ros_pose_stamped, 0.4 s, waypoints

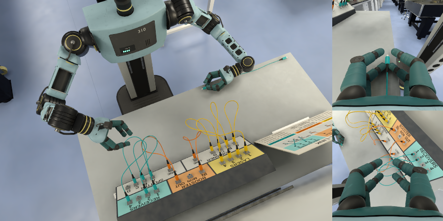R 522 -177 299, 35 61 -71, 86 -50 0, 20, tips 19 -18 131, 19 18 131, -19 18 131, -19 -18 131. L 319 291 26, -1 -95 -32, -100 1 0, 13, tips 19 15 131, 19 -15 131, -19 -11 130, -19 10 129. Base. Camera 794 -105 1075, -37 12 -92, 38 93 -3
right_pose: {position: {x: 0.5221, y: -0.1772, z: 0.2989}, orientation: {x: -0.801, y: -0.460, z: -0.330, w: 0.192}}
right_gripper: {position: 0.0202}
right_thumb: {thumb_x: 0.0186, thumb_y: -0.0184, thumb_z: 0.1314}
right_index: {index_x: 0.0186, index_y: 0.0180, index_z: 0.1311}
right_middle: {middle_x: -0.0186, middle_y: 0.0181, middle_z: 0.1307}
right_ring: {ring_x: -0.0186, ring_y: -0.0178, ring_z: 0.1313}
left_pose: {position: {x: 0.3194, y: 0.2912, z: 0.0264}, orientation: {x: 0.572, y: -0.578, z: 0.411, w: 0.413}}
left_gripper: {position: 0.0131}
left_thumb: {thumb_x: 0.0186, thumb_y: 0.0148, thumb_z: 0.1308}
left_index: {index_x: 0.0186, index_y: -0.0145, index_z: 0.1311}
left_middle: {middle_x: -0.0186, middle_y: -0.0110, middle_z: 0.1298}
left_ring: {ring_x: -0.0186, ring_y: 0.0097, ring_z: 0.1293}
base: {forward: 0.0000, left: 0.0000, turn_left: 0.000}

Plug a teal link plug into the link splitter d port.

right_pose: {position: {x: 0.5226, y: -0.1766, z: 0.2988}, orientation: {x: -0.802, y: -0.460, z: -0.330, w: 0.192}}
right_gripper: {position: 0.0200}
right_thumb: {thumb_x: 0.0186, thumb_y: -0.0179, thumb_z: 0.1314}
right_index: {index_x: 0.0186, index_y: 0.0175, index_z: 0.1310}
right_middle: {middle_x: -0.0186, middle_y: 0.0182, middle_z: 0.1307}
right_ring: {ring_x: -0.0186, ring_y: -0.0177, ring_z: 0.1314}
left_pose: {position: {x: 0.3214, y: 0.2896, z: 0.0458}, orientation: {x: 0.575, y: -0.578, z: 0.406, w: 0.412}}
left_gripper: {position: 0.0132}
left_thumb: {thumb_x: 0.0186, thumb_y: 0.0147, thumb_z: 0.1311}
left_index: {index_x: 0.0186, index_y: -0.0147, index_z: 0.1311}
left_middle: {middle_x: -0.0226, middle_y: -0.0100, middle_z: 0.1298}
left_ring: {ring_x: -0.0196, ring_y: 0.0078, ring_z: 0.1283}
base: {forward: 0.0000, left: 0.0001, turn_left: 0.000}
